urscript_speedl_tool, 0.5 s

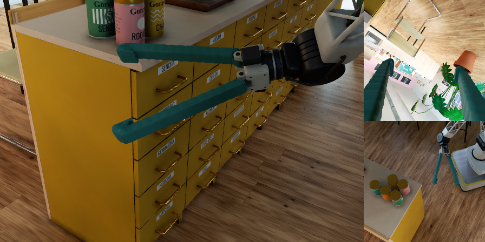R -113 384 737, -97 24 4, 7 42 -91, 190. Camera 575, 2 53 85, 100 -4 0

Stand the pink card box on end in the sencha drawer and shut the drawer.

speedl(in_tool([0.154, -0.109, -0.126, 0.23, 0.27, -0.55]), a=5)
rq_move(16)
